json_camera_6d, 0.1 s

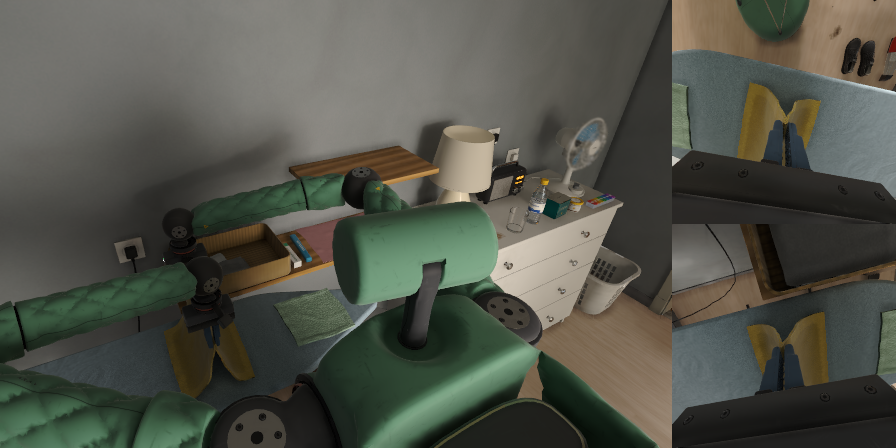R -424 176 1257, -4 85 53, 87 -23 43, 4. L -306 292 1077, -4 85 53, -87 23 -43, 6. Base. Camera 975, 4 -85 -53
{"right": {"position": [-0.424, 0.176, 1.257], "rotation": [-0.489, -0.483, 0.727, 0.871, -0.228, 0.434], "gripper": 0.004}, "left": {"position": [-0.306, 0.292, 1.077], "rotation": [0.485, 0.480, -0.731, -0.874, 0.228, -0.430], "gripper": 0.006}, "base": [0.000, 0.000, 0.000]}

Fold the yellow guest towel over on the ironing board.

{"right": {"position": [-0.412, 0.150, 1.250], "rotation": [-0.489, -0.482, 0.727, 0.871, -0.229, 0.434], "gripper": 0.002}, "left": {"position": [-0.293, 0.266, 1.071], "rotation": [0.485, 0.479, -0.732, -0.874, 0.229, -0.429], "gripper": 0.007}, "base": [0.000, 0.000, 0.000]}
